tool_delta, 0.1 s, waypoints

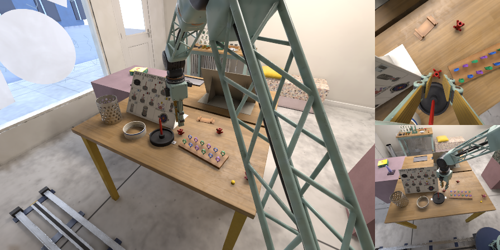R -45 542 781, 5 100 3, 33 1 -94, 36. Base. Camera 651, 0 59 80, 100 0 0

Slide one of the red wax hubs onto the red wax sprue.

R504496511499495503500 B500500500
